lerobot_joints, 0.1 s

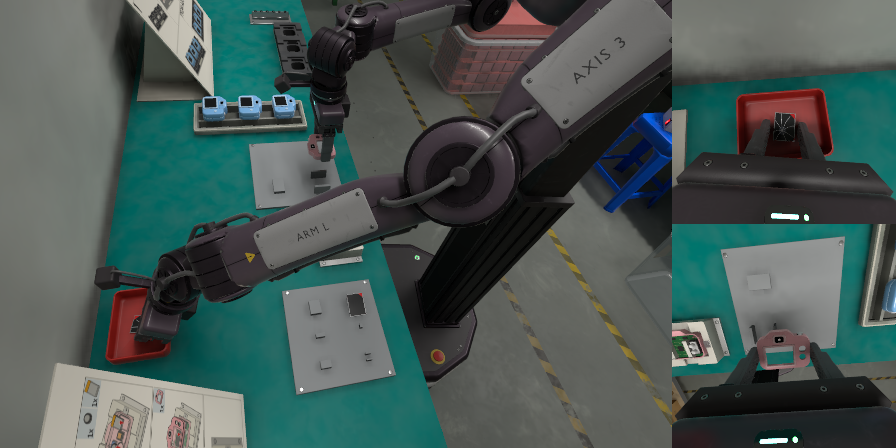R joints -10 6 -21 99 -34 -86 47, 343 -86 97, 0 0 -100, 16 -99 0, 71. L joints 36 18 -41 28 -18 -20 47, 643 287 19, 51 -1 -86, -2 -100 0, 39. Torso joints 945. Base. Camera 412 545 657, -12 -59 -80, -99 5 11
{"right_j1.pos": -10.3, "right_j2.pos": 6.5, "right_j3.pos": -20.9, "right_j4.pos": 98.6, "right_j5.pos": -34.0, "right_j6.pos": -86.0, "right_j7.pos": 46.8, "right_grip.pos": 64, "left_j1.pos": 36.2, "left_j2.pos": 17.5, "left_j3.pos": -41.4, "left_j4.pos": 28.3, "left_j5.pos": -18.2, "left_j6.pos": -19.5, "left_j7.pos": 46.9, "left_grip.pos": 35, "t1.pos": 945.2, "forward.pos": 0.0, "left.pos": 0.0, "turn_left.pos": 0.0}

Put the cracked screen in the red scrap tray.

{"right_j1.pos": -10.3, "right_j2.pos": 6.4, "right_j3.pos": -20.9, "right_j4.pos": 98.6, "right_j5.pos": -34.0, "right_j6.pos": -86.0, "right_j7.pos": 46.8, "right_grip.pos": 55, "left_j1.pos": 35.8, "left_j2.pos": 18.1, "left_j3.pos": -41.2, "left_j4.pos": 29.7, "left_j5.pos": -18.5, "left_j6.pos": -20.3, "left_j7.pos": 47.2, "left_grip.pos": 36, "t1.pos": 945.1, "forward.pos": -0.1, "left.pos": -0.1, "turn_left.pos": 0.0}
